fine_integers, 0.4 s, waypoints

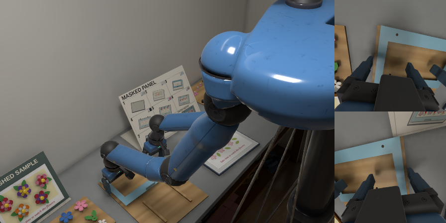R 561 20 37, 15 9 -99, -10 -99 -11, 94. L 580 214 45, 12 -11 -99, -10 -99 10, 94. Base. Camera -244 773 1107, 55 -59 -59, -75 -66 -4
56121,1989,3693,-30308,1689,-2138,9381,57964,21418,4472,30227,-1402,1982,9378,0,0,0

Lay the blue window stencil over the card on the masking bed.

56189,2024,2784,-30315,1559,-2124,7181,58039,21436,2733,30222,-1399,2009,9378,2,2,2
